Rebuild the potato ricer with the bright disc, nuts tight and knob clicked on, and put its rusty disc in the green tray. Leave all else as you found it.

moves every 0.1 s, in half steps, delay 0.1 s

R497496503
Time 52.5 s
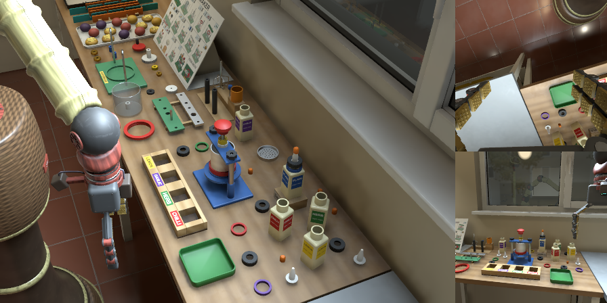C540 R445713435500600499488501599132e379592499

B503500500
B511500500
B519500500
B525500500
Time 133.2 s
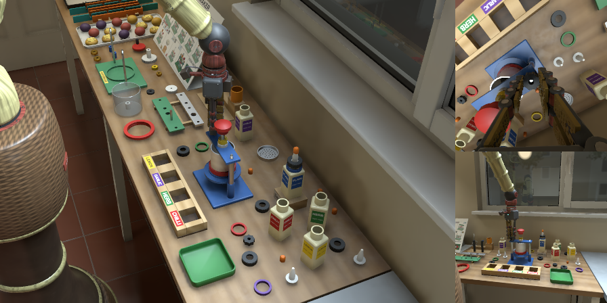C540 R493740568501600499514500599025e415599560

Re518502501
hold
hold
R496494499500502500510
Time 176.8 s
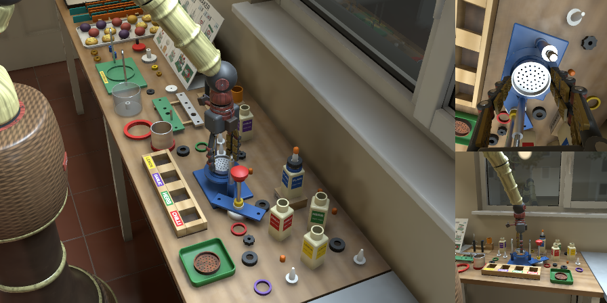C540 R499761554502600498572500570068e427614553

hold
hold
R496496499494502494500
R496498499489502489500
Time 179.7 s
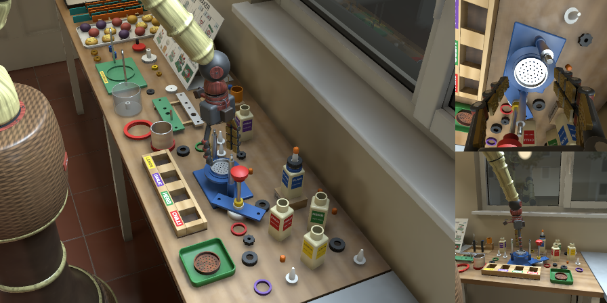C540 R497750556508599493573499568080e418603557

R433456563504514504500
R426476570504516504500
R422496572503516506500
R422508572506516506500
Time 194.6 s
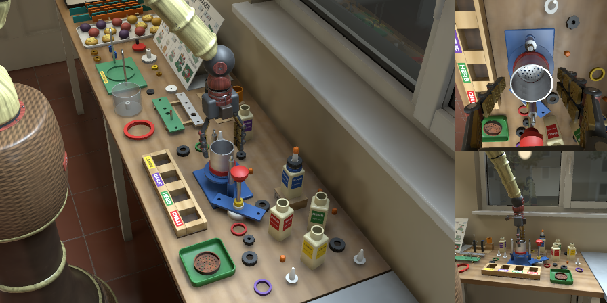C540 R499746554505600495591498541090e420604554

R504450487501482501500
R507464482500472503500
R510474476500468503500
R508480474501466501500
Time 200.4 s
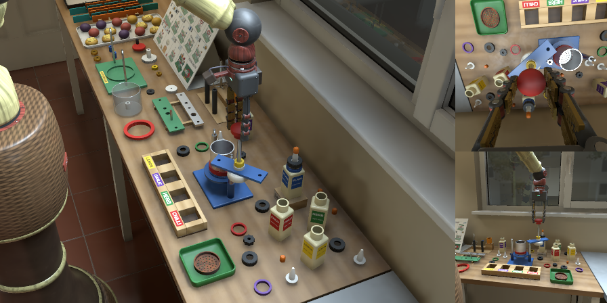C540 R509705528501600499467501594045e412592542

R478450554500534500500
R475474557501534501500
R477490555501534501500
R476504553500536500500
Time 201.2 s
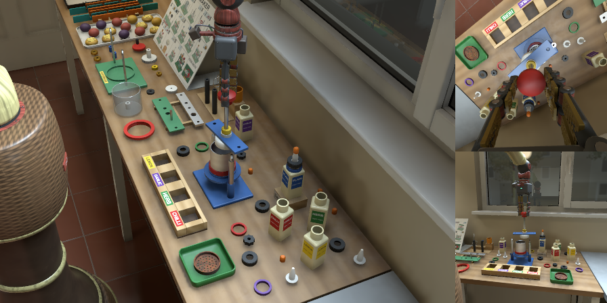C540 R500701551501600499518500598045e404586551

R490518516500512500500
R496508504
hold
hold
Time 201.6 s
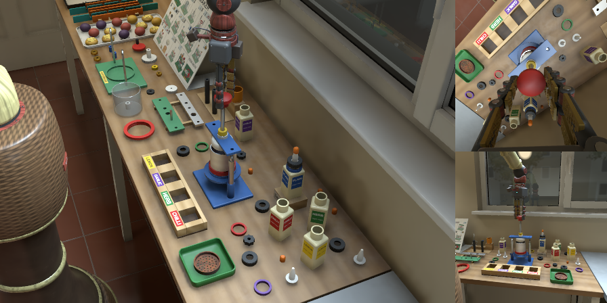C540 R499706554501600500526500597045e405587552

hold
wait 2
R497494497
hold
hold
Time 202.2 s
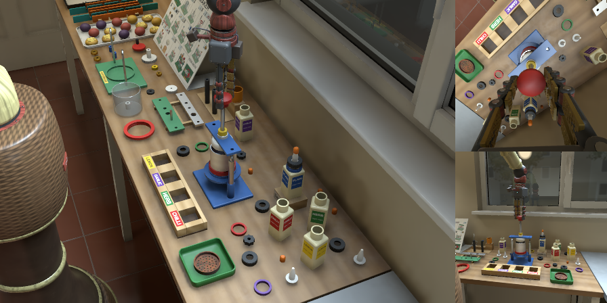C540 R499706554501600500526500597045e405587552

hold
R499502499500502500500
R499510499500504500500
R499514499
R499510499
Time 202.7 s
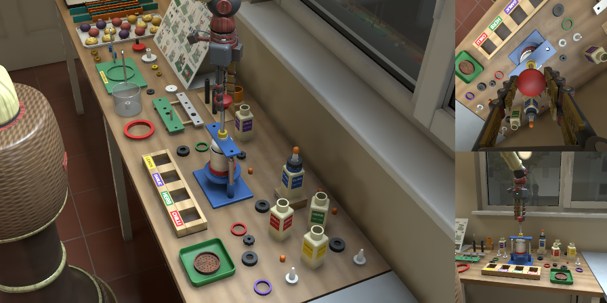C540 R499708554501600500528500596045e406588552

R496504499
hold
hold
hold
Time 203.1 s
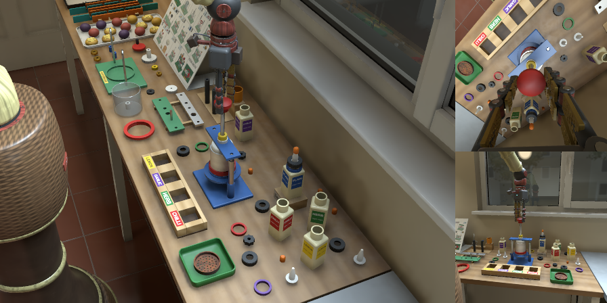C540 R499709554501600500528500596045e406588552

hold
R499506499
R499520499
R499544499
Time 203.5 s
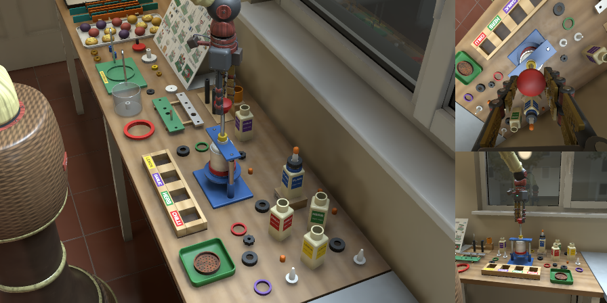C540 R499712554501600500528500596045e408589552

R500560497
R497564497
R499554499
R496534499
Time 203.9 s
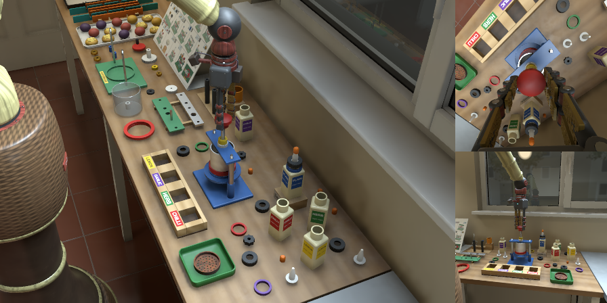C540 R500726554501600500528500596045e413595552

R496518499
hold
hold
R499496499
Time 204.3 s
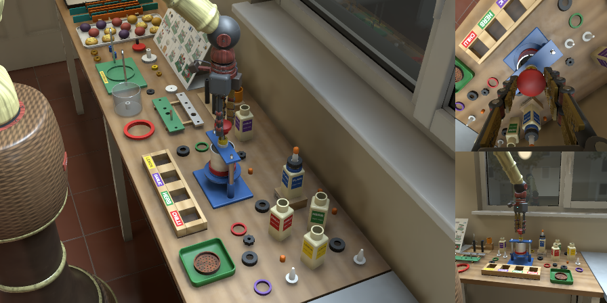C540 R499728554501600500528500596045e414596552

hold
hold
hold
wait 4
R499496499500500500515
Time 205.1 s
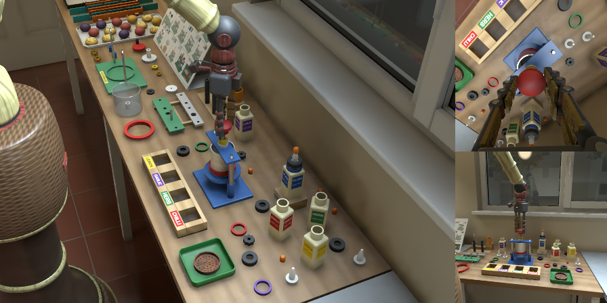C540 R499728554501600500528500596045e414596552

hold
hold
hold
hold
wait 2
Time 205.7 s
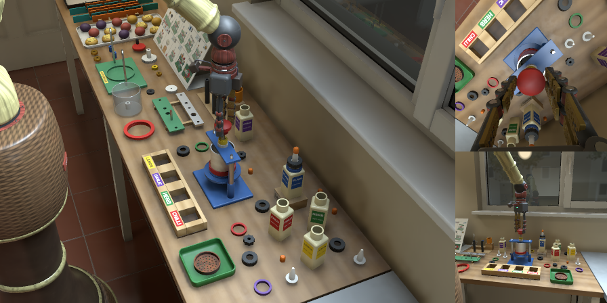C540 R500728554501600500528500596058e414596552

R496498499
R496496499
R496486499
R497472500
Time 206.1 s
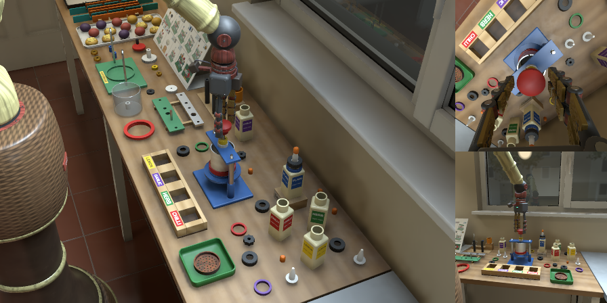C540 R499728554501600500528500596060e414596552

R499452501
R501442507500498500480
R512450528500492500500
R522470552500486500500
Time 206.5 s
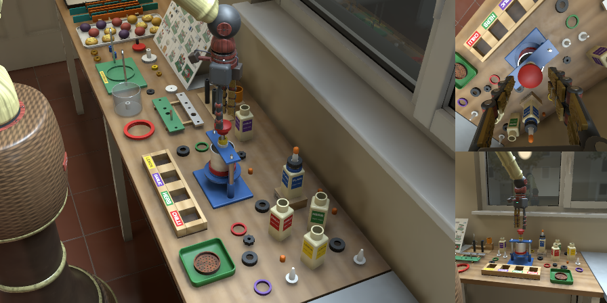C540 R500718555501600500526500596060e410592553

R530500572500480500500
R535526579501476501500
R532548573500478500500
R528562563501482499500
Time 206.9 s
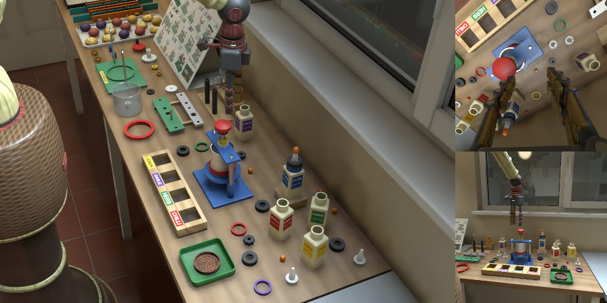C540 R507720571500600500511500599048e418599561

R519574552501484499500
R516580541501486499500
R513586532501490499500
R512592525503492497500
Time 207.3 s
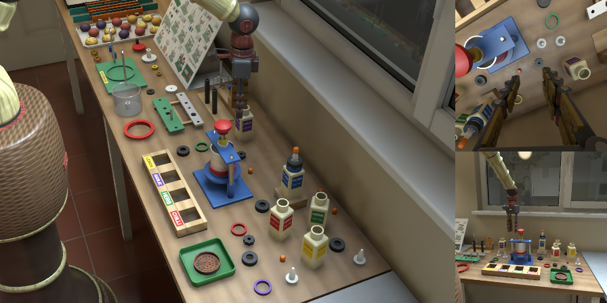C540 R512737582499600499500501600040e427611567

R507596518501494496500
R504596510500496497500
R500588503501498499500
R499576499501498499500
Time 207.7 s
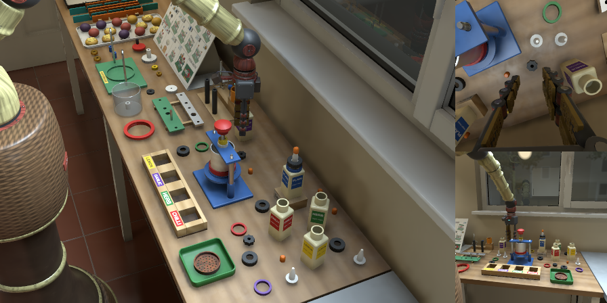C540 R514759587500600499496501600040e434625570

R497554497
R497530497
R497510497
hold
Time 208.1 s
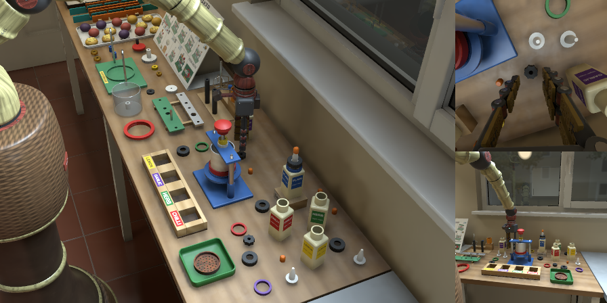C540 R515769587500600500495500600040e436630571

hold
hold
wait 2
R500496497
hold
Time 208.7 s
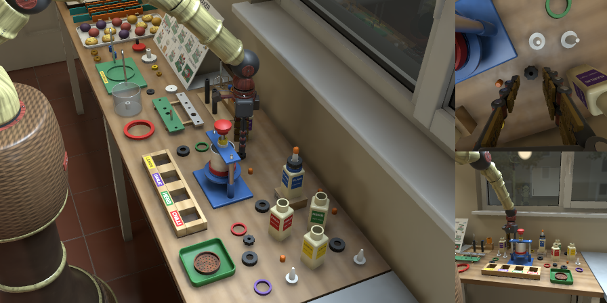C540 R514770587500600500495500600040e436631571

hold
R497498497
R497506497
R497518497
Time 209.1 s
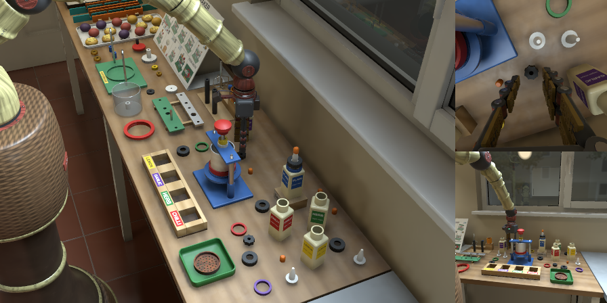C540 R515770587500600500495500600040e436631571

R497536497
R497546497
R497540497
R500524497501500499481
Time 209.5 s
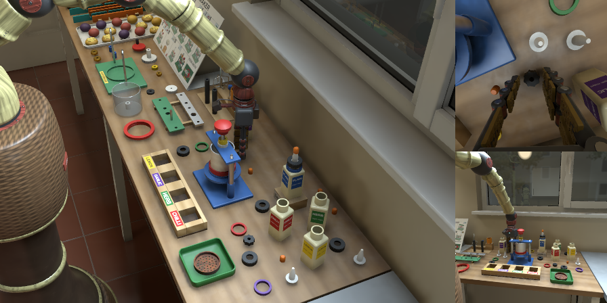C540 R515780586500600500495500600040e439638571

hold
R497498497
hold
hold
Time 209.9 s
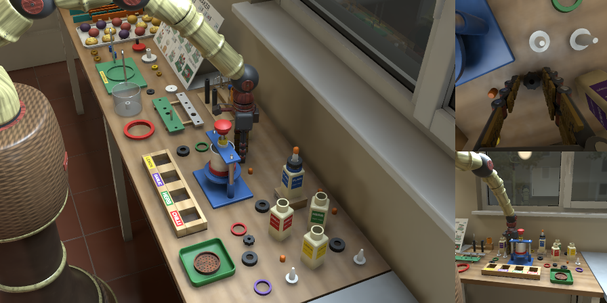C540 R514781586501600500495500600038e439639571

hold
hold
hold
hold
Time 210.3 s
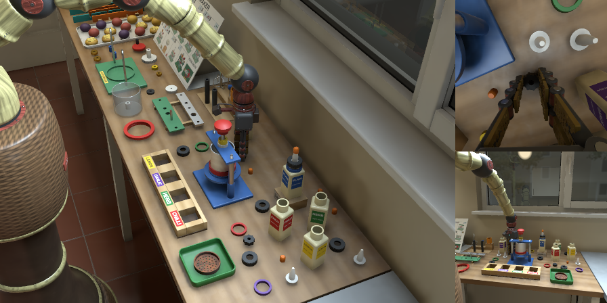C540 R515781586501600500495500600026e439639571

R499484499
R497470497
R496444496
R489424492500502500500
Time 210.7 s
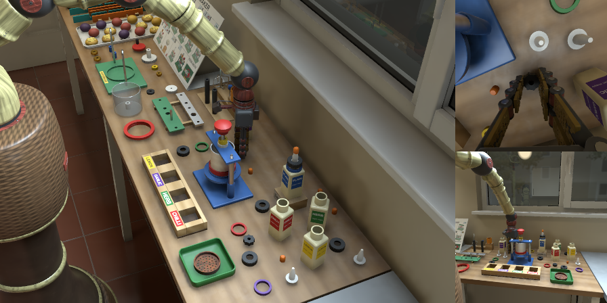C540 R514775586501600500495500600025e437634571

R484408487500506500500
R477404480499510501500
R473404473499512501500
R467406471500514503500
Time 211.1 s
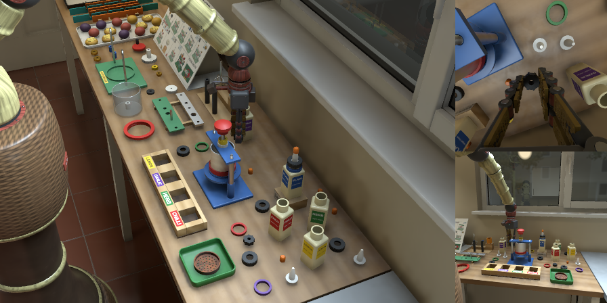C540 R510756583502600500501500600025e430618568

R464408468500516503500
R461410465500518503500
R459414462501518501500
R454416461500518500500
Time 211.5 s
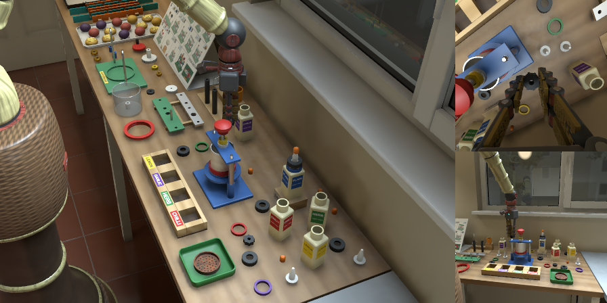C540 R502737575502600500514499599025e419602563

R456424462499518501500
R460434466500518503500
R471454475500514503500
R483472483500508503500
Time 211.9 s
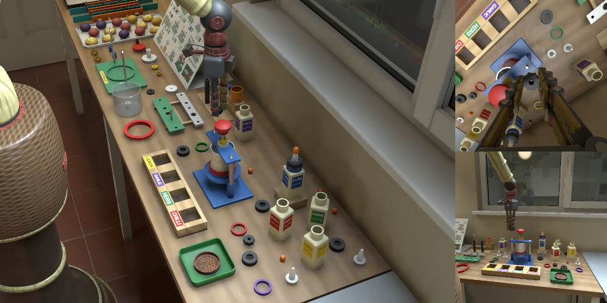C540 R494723569502600500526499596025e408592559

R491488489
hold
hold
hold
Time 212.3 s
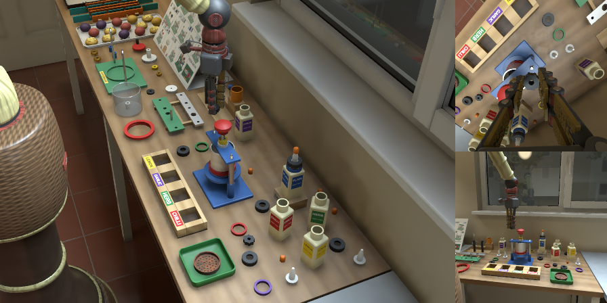C540 R493722568501600500528500596025e408591558

hold
hold
R497510500
R497528500500498500500
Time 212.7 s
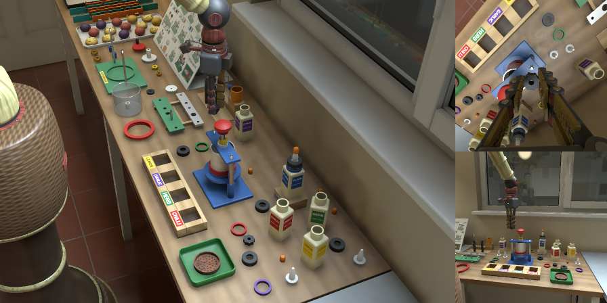C540 R493723568501600500527500596025e408591558

R499552499499492499500
R499566499499488499500
R499560499500488500500
R499542499501488499500
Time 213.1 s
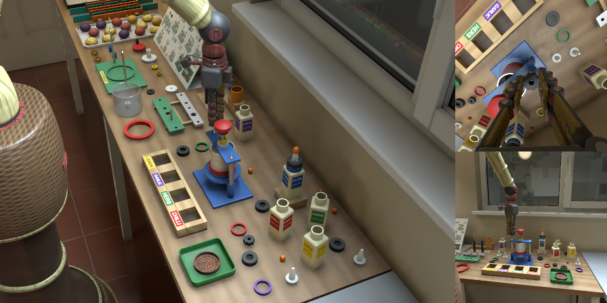C540 R493736568500600499520501598025e414598559

R497524497501488499500
R494516497501500499500
R494514497500542500500
R494514497499586501500
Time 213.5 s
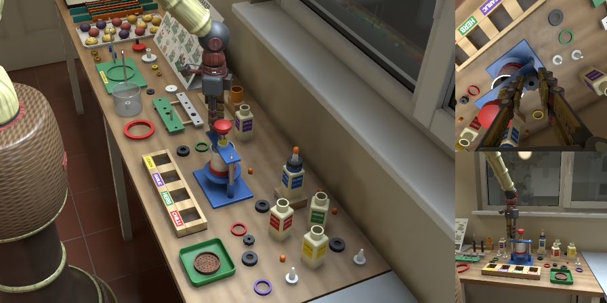C540 R493739568502600500528499596026e415599559

R494510497500608503500
R499500496500612500500
R499498496500612500500
R499498496500612497500
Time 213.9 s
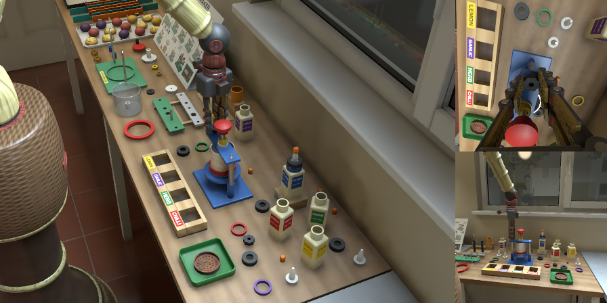C540 R493740568500600500589500545025e416600559

R499498496499612499500
R499498496500604500500
R499498496500566500500
hold
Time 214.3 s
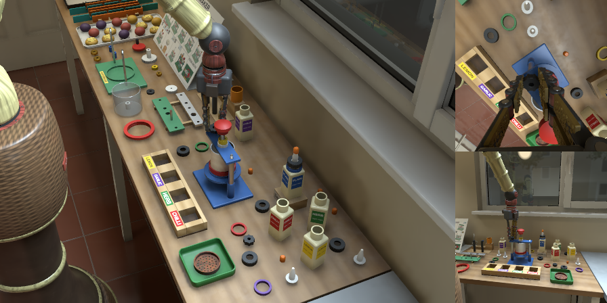C540 R493740568501600500597499478025e416600559

hold
hold
R497496497
hold
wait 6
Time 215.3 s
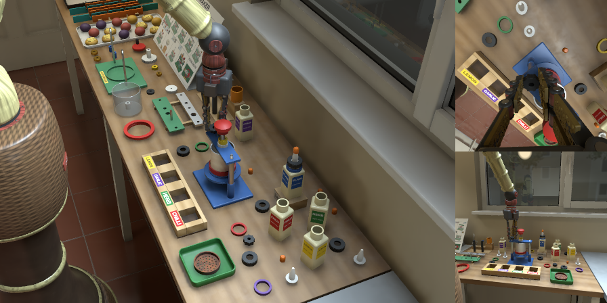C540 R493740568501600500597499476025e415600559

R499498496500498500510
R499498496500490500508
R499498496500454500500
R499498496500414500500
R499498496500396500500
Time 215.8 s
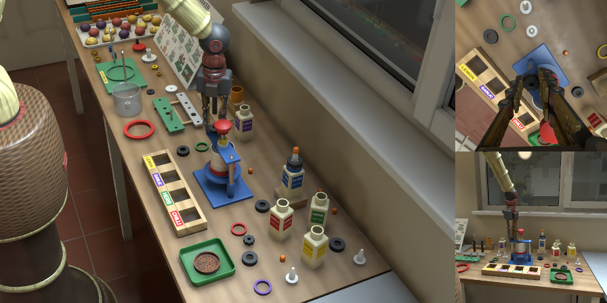C540 R493741568501600500600499500030e416600559

R497496497500392500500
R497496500500392500500
R499496499500394500500
R499498499500394500500
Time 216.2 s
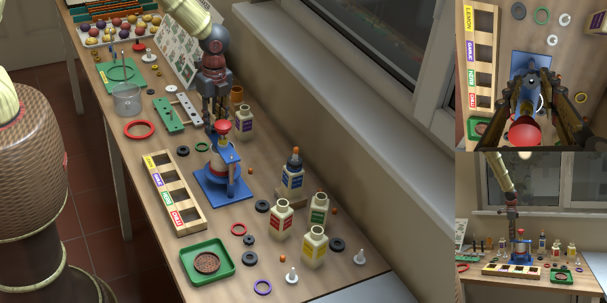C540 R493740568501600499569500573033e415600559

R497498497500400500489
R497496497500436500500
R497496497500474500500
R499496499500492500500
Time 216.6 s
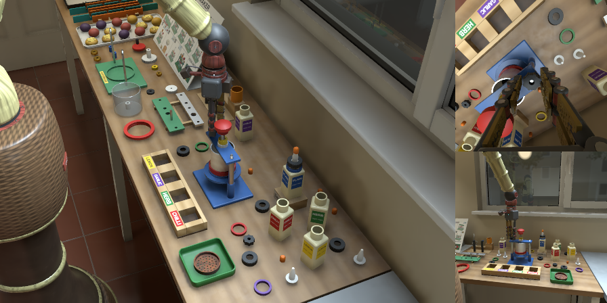C540 R493741568501600499517500599032e415600559

R499498499500504500500
R499496496500546500500
R499496496500588500500
R499496496500606500496
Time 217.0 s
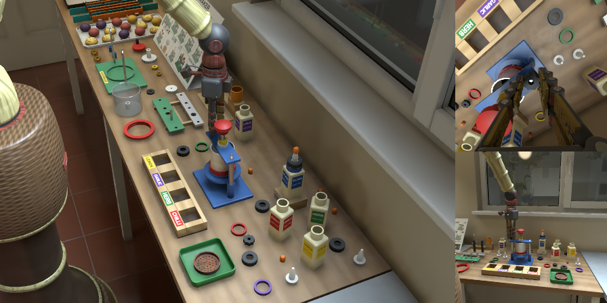C540 R493741568501600499537500593026e416600559

R497496497501612499500
R497496497501612499500
R497496497500610500500
R497496497500610500500
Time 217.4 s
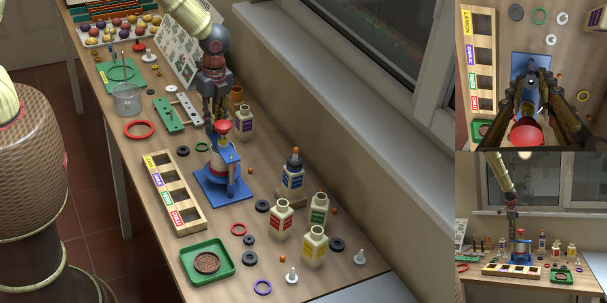C540 R493741568501600500594499535025e416600559

R497496497500604500510
R499496496500562500508
R499496496500512500500
R499496496500456500500
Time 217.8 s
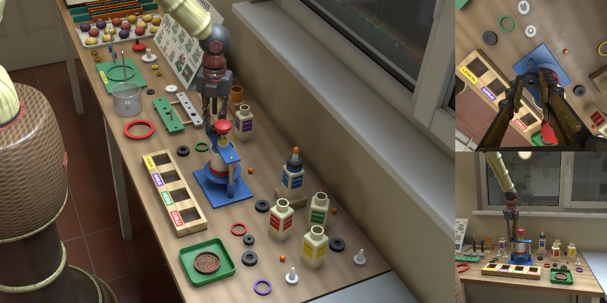C540 R493741568501600500597499478027e416600559

R499498499500414500500
R497498500500396500500
R497498500500392500500
R497496497500392500500
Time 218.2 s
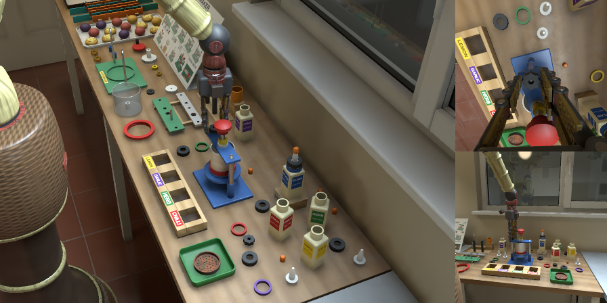C540 R493741568501600500592500539033e416600559

R497496497500392500500
R497496497500394500500
R499498499500400500488
R499498499500436500500
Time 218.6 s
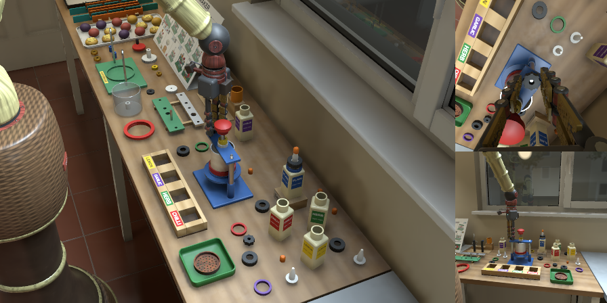C540 R493741568501600499535500594033e415600559

R499496499500474500500
hold
R497496497501504499500
R497498497501544499500
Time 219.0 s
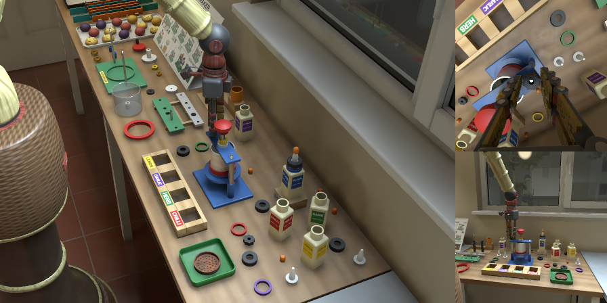C540 R493741568501600499516500599033e415600559

R497496497500586500500
R499496496500608500500
R499496496500612500500
R499496496500610500500
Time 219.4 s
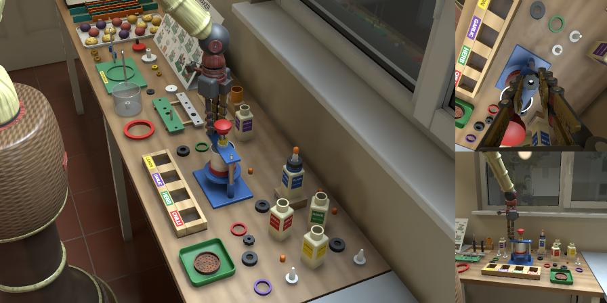C540 R493741568501600500572500570025e415600559

R499496496500610500500
R499496496500610500500
R499496496500602500510
R499496496500562500508
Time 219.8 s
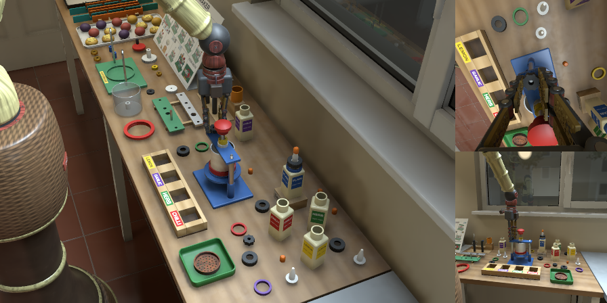C540 R493741568500600500600500495025e416600559

R499496496500512500500
R499496496500456500500
R497496497500414500500
R497498500500396500500
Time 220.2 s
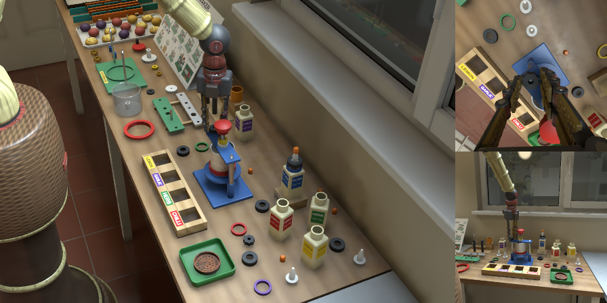C540 R493741568500600500600500500033e416600559

R497498500500392500500
R499496499500392500500
R497496497501394499500
R497496497501394499500
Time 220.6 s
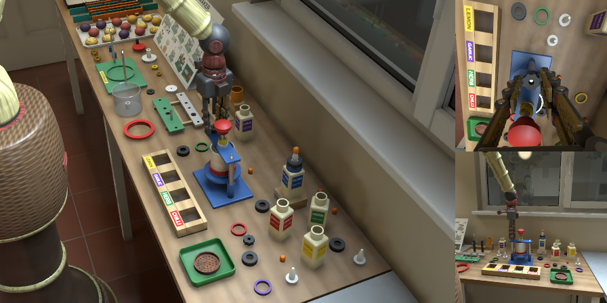C540 R493741568501600500568500573033e415600559

R497496497500400500488
R499496499500436500500
R499498499500474500500
hold
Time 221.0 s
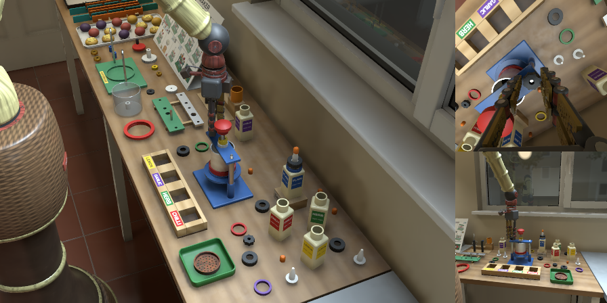C540 R493741568501600500517500599032e415600559

R497496497500504500500
R499496496500544500500
R499496496500588500500
R499496496500608500500
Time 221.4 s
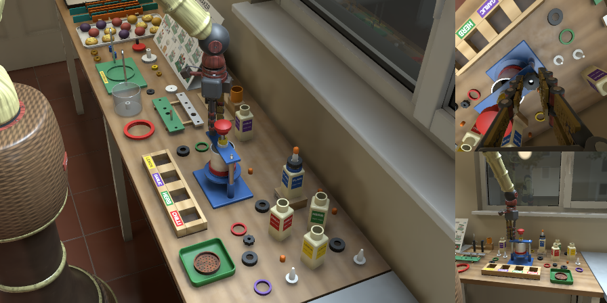C540 R493741568501600500537500593025e415600559

R499496496500612500500
R499496496500612500500
R499496496500612500500
R499496496500612500500
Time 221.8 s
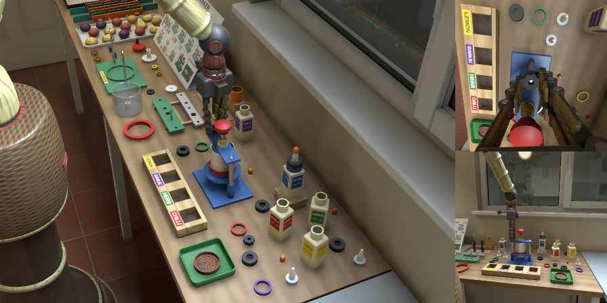C540 R493741568501600500594500535025e416600559

R499496496499604499510
R499496496499564499508
R499496496500514500500
R499496496500456500500
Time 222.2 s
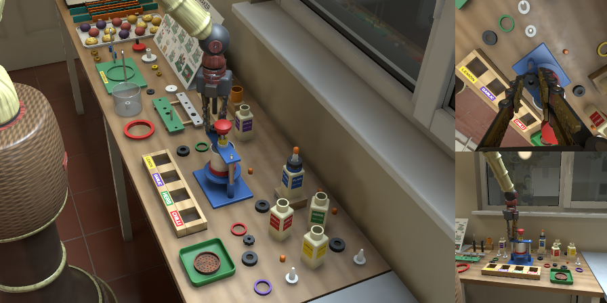C540 R493741568501600500598499478025e415600559

R497496497500414500500
R497496500500396500500
R497496500500394500500
R499498499500392500500
